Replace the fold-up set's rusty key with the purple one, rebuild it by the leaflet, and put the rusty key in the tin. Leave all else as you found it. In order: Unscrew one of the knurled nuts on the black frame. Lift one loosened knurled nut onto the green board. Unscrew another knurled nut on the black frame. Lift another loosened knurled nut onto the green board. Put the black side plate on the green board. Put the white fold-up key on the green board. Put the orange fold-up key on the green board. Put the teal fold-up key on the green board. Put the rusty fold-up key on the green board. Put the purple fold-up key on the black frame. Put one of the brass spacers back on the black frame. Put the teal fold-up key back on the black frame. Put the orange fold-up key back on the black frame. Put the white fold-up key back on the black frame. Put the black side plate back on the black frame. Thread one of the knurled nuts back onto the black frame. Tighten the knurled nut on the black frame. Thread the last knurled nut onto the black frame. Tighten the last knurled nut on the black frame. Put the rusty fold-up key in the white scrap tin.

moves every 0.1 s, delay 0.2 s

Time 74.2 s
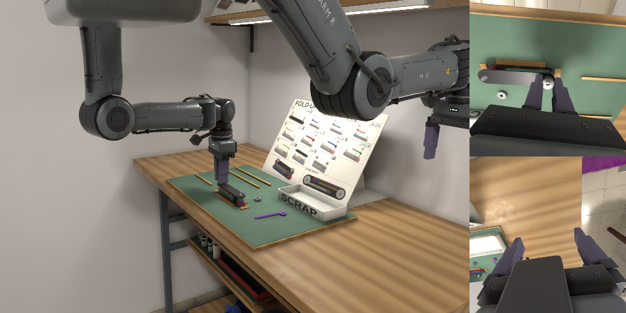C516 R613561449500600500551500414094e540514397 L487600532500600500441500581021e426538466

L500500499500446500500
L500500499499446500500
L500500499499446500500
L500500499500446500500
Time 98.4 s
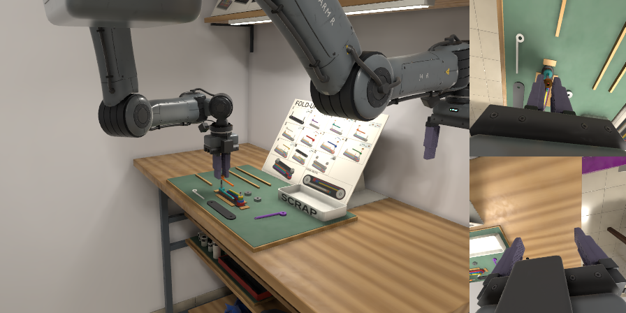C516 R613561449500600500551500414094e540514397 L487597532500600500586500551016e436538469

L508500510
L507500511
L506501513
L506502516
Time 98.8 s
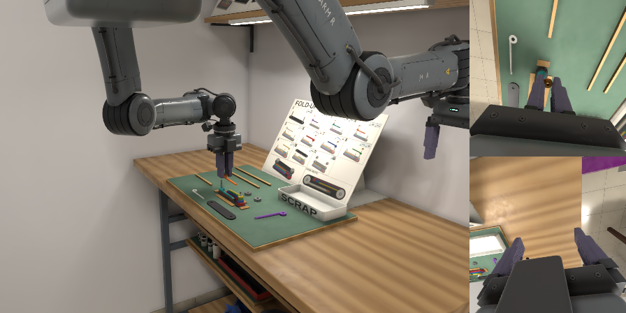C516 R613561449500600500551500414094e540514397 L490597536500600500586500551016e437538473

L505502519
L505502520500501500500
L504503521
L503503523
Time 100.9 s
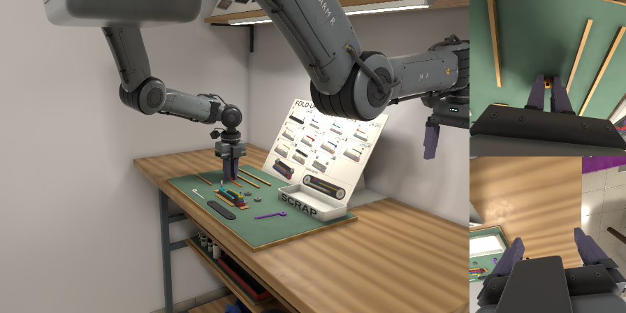C516 R613561449500600500551500414094e540514397 L494610563500600500587500550016e437530505

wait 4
L500500500
hold
hold
L500490500
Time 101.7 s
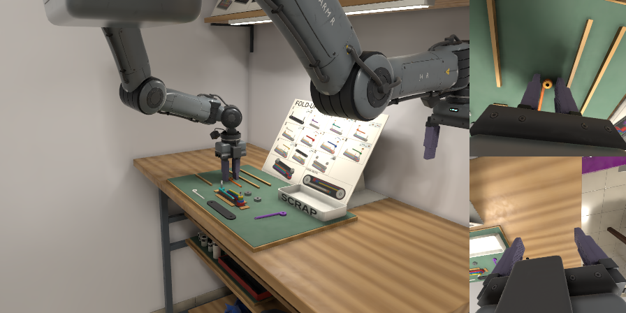C516 R613561449500600500551500414094e540514397 L494610563500600500587500550028e437530505

L500480498
L499477489
L496480477500500500503
L493486466
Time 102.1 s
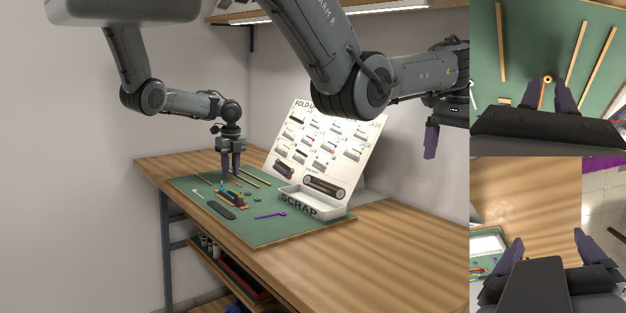C516 R613561450500600500551500414094e540514397 L493602560500600500587500550028e438532501

L491492460500499500500
L491495457
L491495458499499501503
L492496464
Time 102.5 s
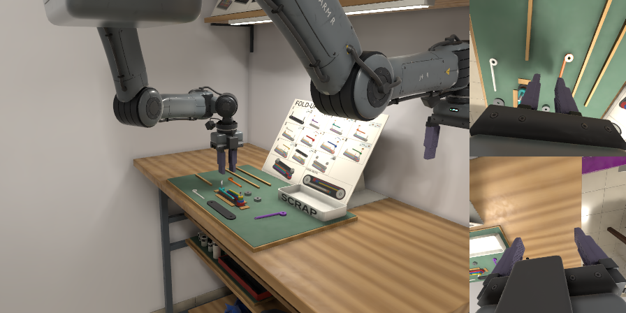C516 R613561449500600500551500414094e540514397 L490598545501600501586499550031e438537482

L494498472
L496499483500500500500
L499500492
hold
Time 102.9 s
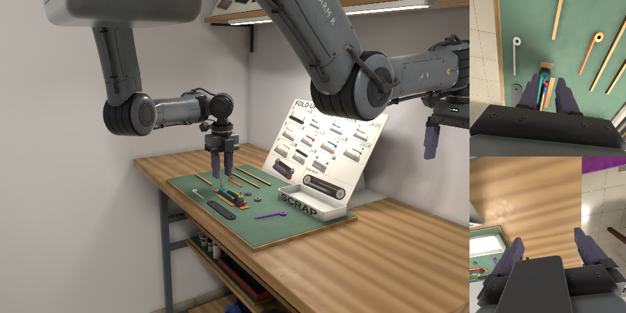C516 R613561449500600500551500414094e540514397 L487597532500600500586500551031e437538470

L500500499
hold
hold
L501511500
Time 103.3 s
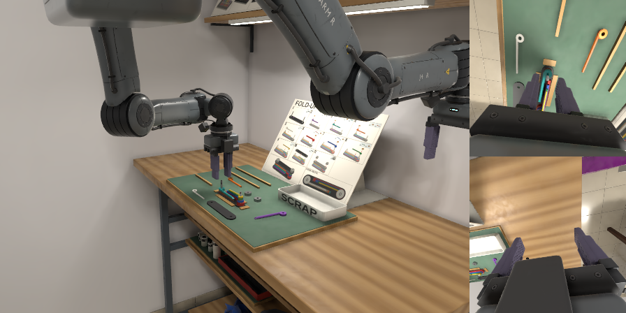C516 R613561449500600500551500414094e540514397 L487597532500600500586500551031e437538469

L501521500
L498521501
L499516500
L500511499
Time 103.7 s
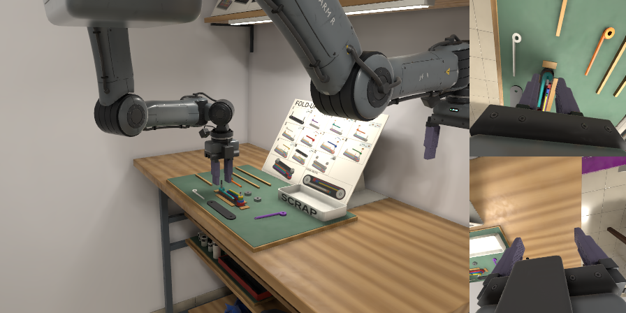C516 R613561449500600500551500414094e540514397 L487604532499600500586500551031e429538476

L500507500
L500504500
hold
hold
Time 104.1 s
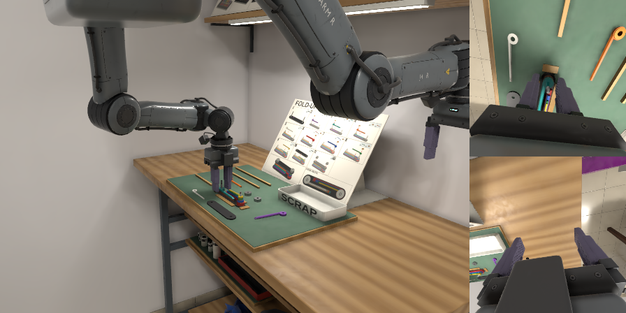C516 R613561449500600500551500414094e540514397 L487607532500600500586500551031e426538479

L500500500500500500483
hold
hold
hold
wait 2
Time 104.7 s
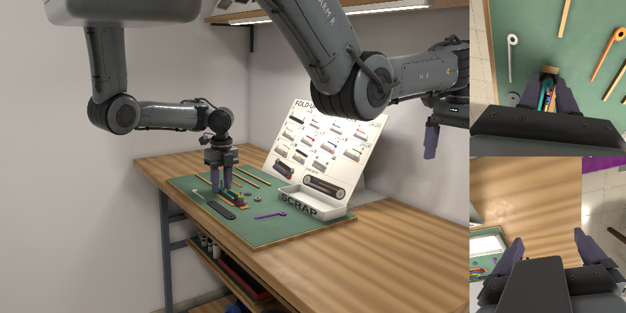C516 R613561449500600500551500414094e540514397 L487607532500600500586500551023e426538479

hold
hold
L500495500
L501491500
L501485500
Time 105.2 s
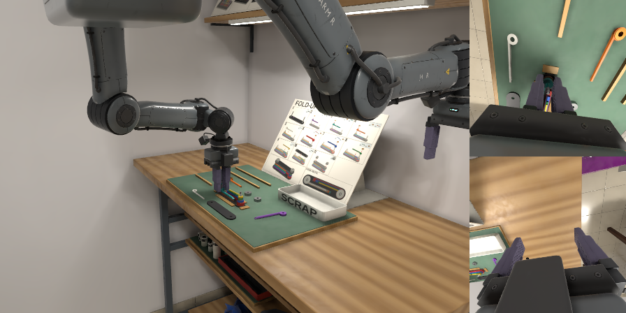C516 R613561449500600500551500414094e540514397 L487606532500600500586500551018e426538478

L500481500
L500482500
L500485500
L500491500
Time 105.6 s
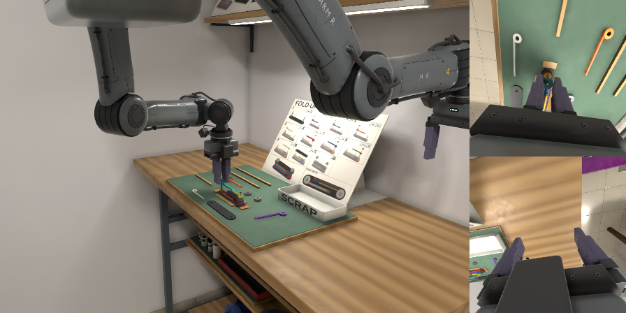C516 R613561449500600500551500414094e540514397 L487599532500600500586500551018e434538471

hold
hold
hold
L492501507
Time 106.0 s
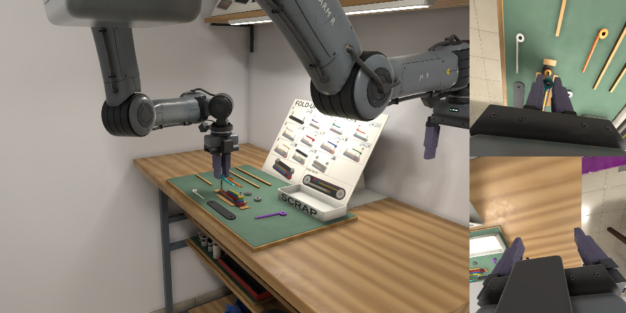C516 R613561449500600500551500414094e540514397 L487597532500600500586500551018e437538469

L483502514
L475502521
L471503525
L467504528e491500509
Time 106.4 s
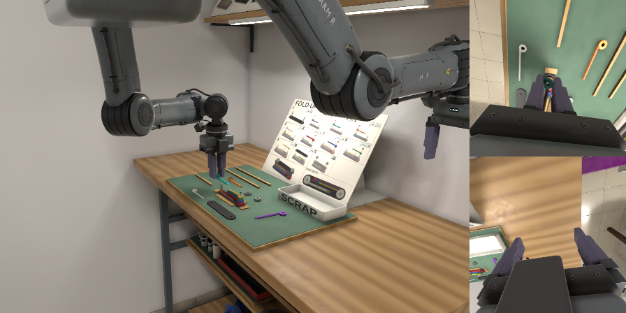C516 R613561449500600500551500414094e540514397 L480598537500600500586500551018e436538471

L465504529500501500500
L465505529
L465506530
L466508529
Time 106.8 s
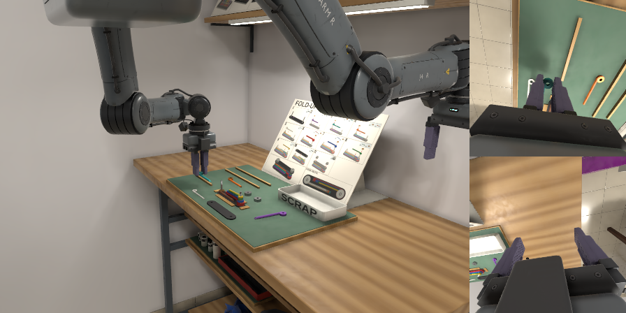C516 R613561449500600500551500414094e540514397 L465600550500600499586500550018e433538477

L469511525
L481517515
L493521506
L498516500
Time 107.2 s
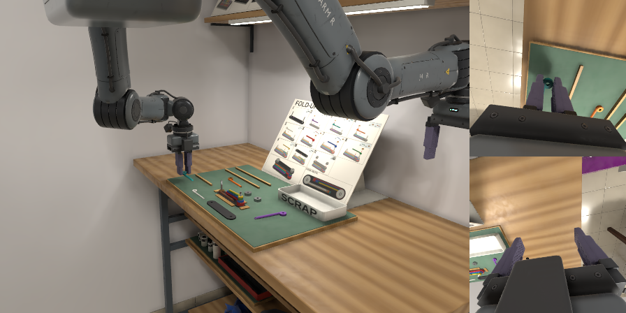C516 R613561449500600500551500414094e540514397 L453607561500600499586501550018e423536487

L500509499
hold
L500501500500501500500
hold
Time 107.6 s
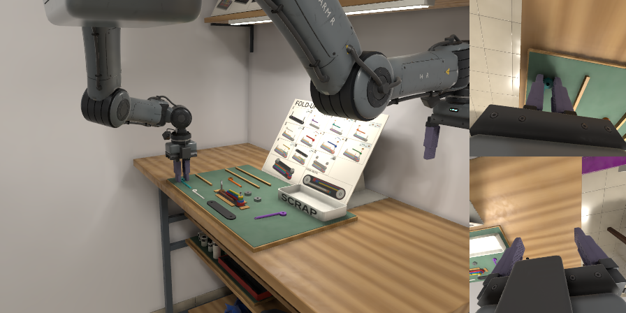C516 R613561449500600500551500414094e540514397 L453610560500600500586500550018e418535488

hold
L500500500500500500512
hold
hold
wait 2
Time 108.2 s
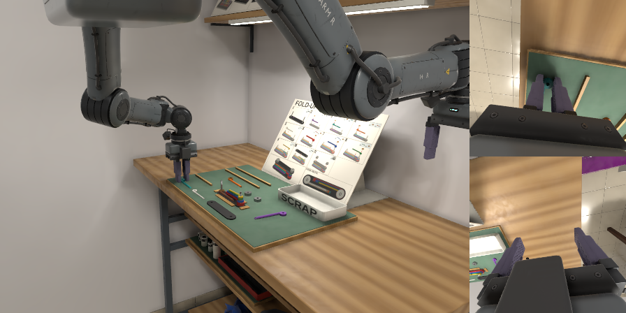C516 R613561449500600500551500414094e540514397 L453610560500600500587500550022e418535488

hold
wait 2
L505491496
L511483491
L523483482
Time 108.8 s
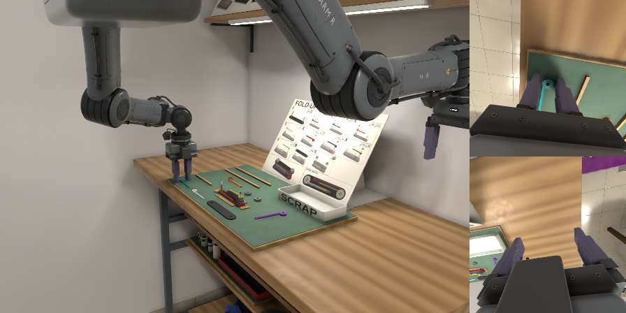C516 R613561449500600500551500414094e540514397 L453609560500600500587500550030e420536487

L532486474500499500500
L537488468
L539490467
L540491468
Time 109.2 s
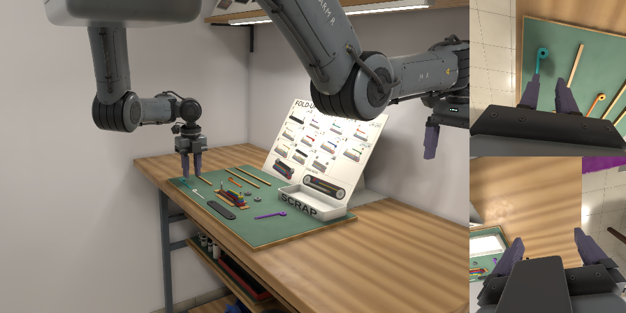C516 R613561449500600500551500414094e540514397 L466602549500600500586500550030e429538478

L539491469500499500500
L533492472
L526495477
L516497486
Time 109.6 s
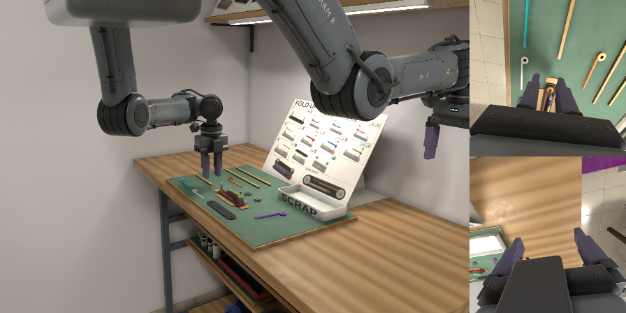C516 R614561449500600500551500414094e540514397 L483598536500600500586500551030e434538470

L507499495
L502500499
hold
hold
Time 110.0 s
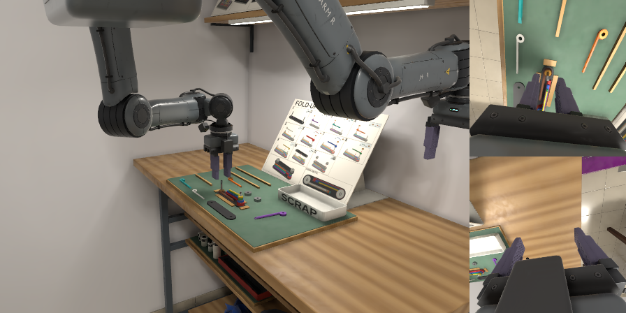C516 R613561449500600500551500414094e540514397 L487597532500600500586500551030e435538469

L501513500
L501525500
L498525501
L499520500
L500514499
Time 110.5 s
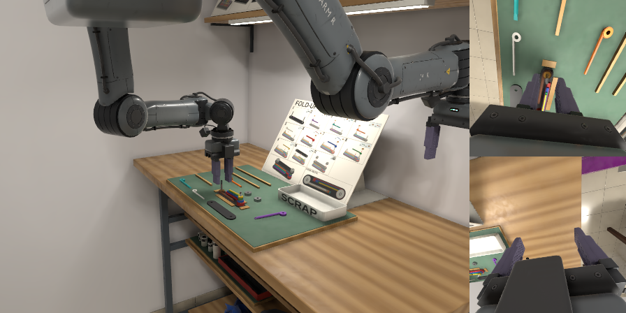C516 R613561449500600500551500414094e540514397 L487604532499600500586500551030e428538476

L499508500
hold
L500501500
L500500500500500500484
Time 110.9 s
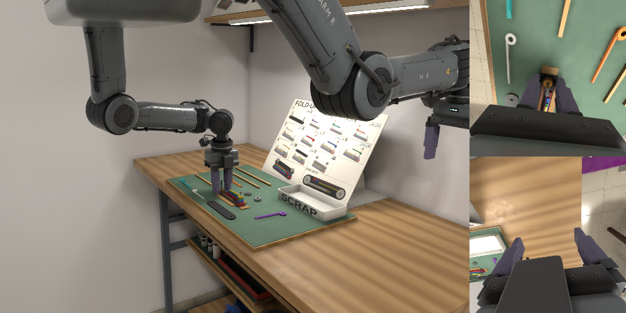C516 R613561449500600500551500414094e540514397 L487609532500600500586500551030e424538479

L500500500
hold
hold
hold
hold
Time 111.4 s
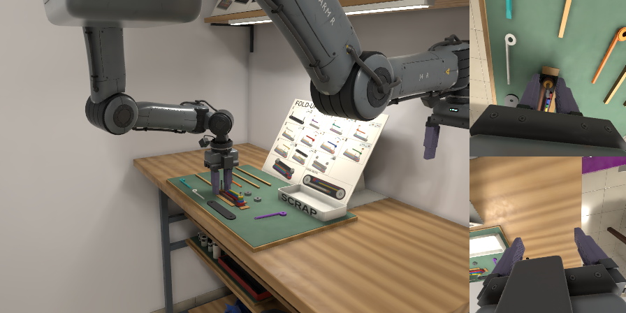C516 R613561449500600500551500414094e540514397 L487609532500600500586500551029e424538479

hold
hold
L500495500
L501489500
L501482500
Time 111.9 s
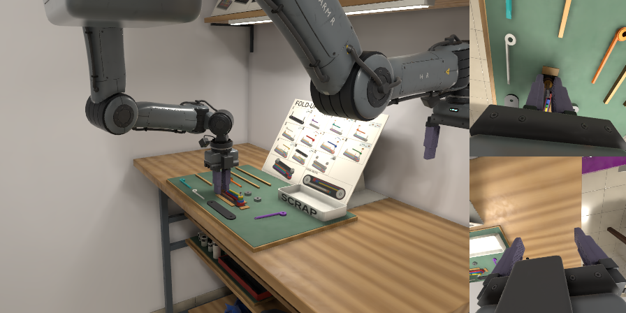C516 R613561449500600500551500414094e540514397 L487608532500600500586500551018e425538479

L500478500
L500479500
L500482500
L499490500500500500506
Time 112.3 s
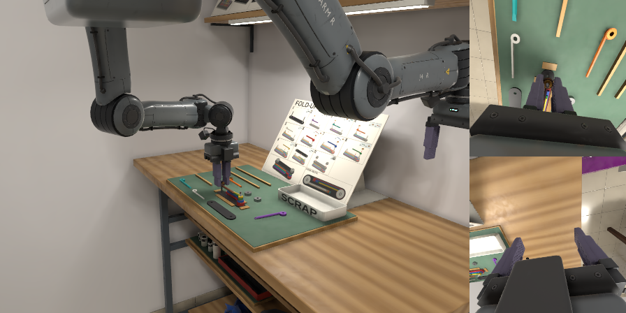C516 R613561449500600500551500414094e540514397 L487600532500600500586500551019e433538471

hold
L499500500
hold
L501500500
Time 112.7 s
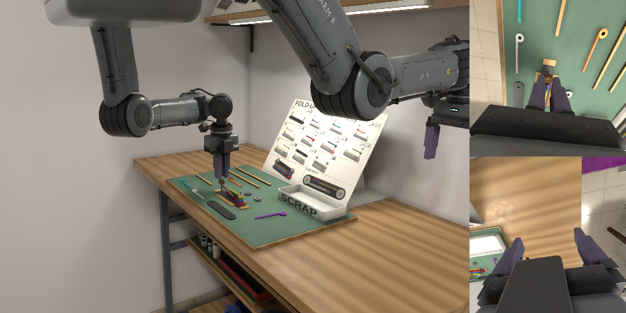C516 R613561449500600500551500414094e540514397 L487597532500600500586500551014e436538469

hold
L500500500501500501515
L500499500506500503500
L501499500510500506500
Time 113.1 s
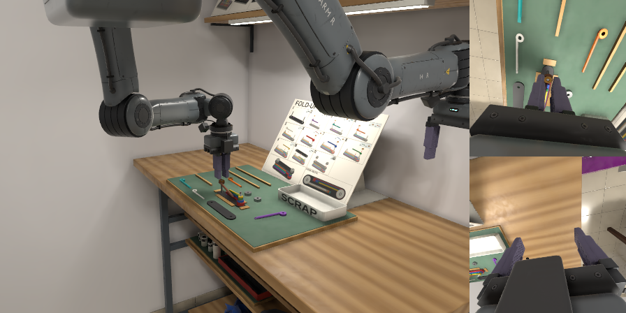C516 R613561449500600500551500414094e540514397 L487597532500600500586500551022e435538469

L500501499512500507500
L501501498512500507500
L500501498507500504500
hold
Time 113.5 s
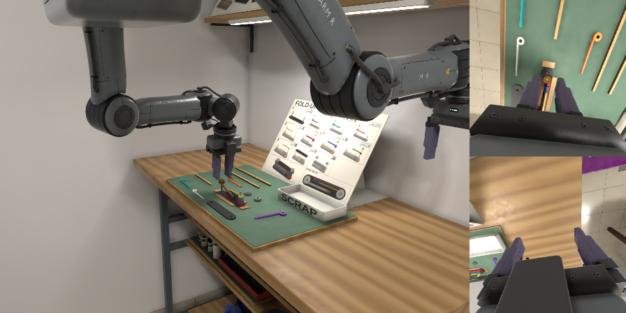C516 R613561449500600500551500414094e540514397 L488597532489598518586500551030e421537481

hold
hold
L500505501
L499509502
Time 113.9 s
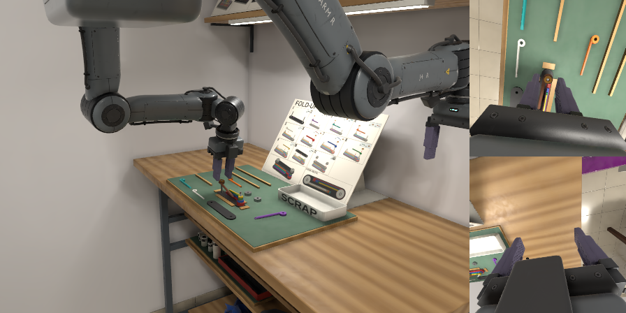C516 R613561449500600500551500414094e540514397 L488597531489597520586500551030e420537482

L498508502
L499505501
L500504501
L500503501
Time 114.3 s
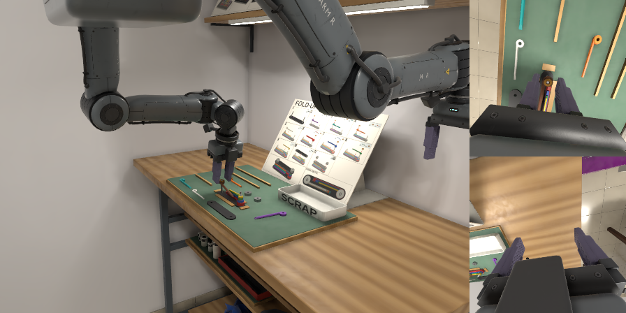C516 R613561449500600500551500414094e540514397 L487600532489597520586499551030e418536486

hold
L500501500
L500501500500500500485
L500500500
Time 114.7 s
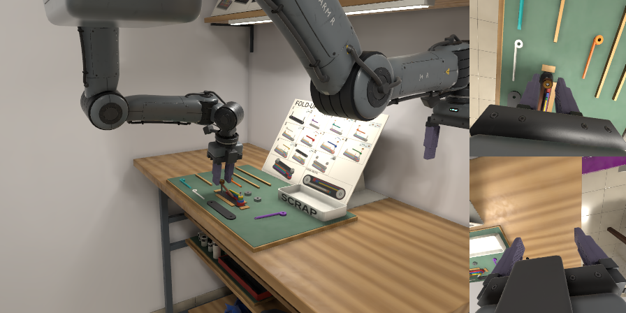C516 R613561449500600500551500414094e540514397 L487601532489597520586500551030e418536487

hold
hold
hold
hold
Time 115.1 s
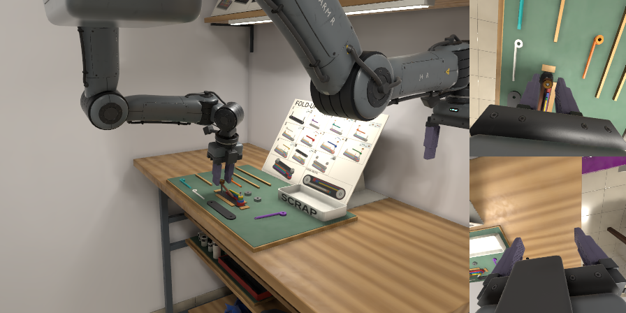C516 R613561449500600500551500414094e540514397 L487601532489597520586500551019e418536487

hold
L500500500500500500496
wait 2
L501500500495500497500
L501499500490500494500
L500499500489500494500
